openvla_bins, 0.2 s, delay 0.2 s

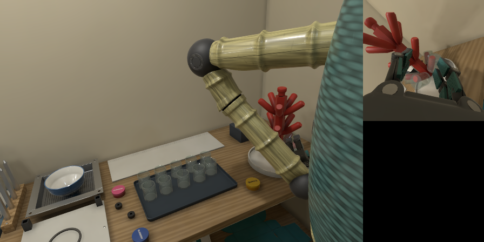R 442 101 900, 32 -38 87, 54 83 16, 62. Camera 673, -9 -90 -42

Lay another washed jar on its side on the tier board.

93 124 122 131 122 159 141
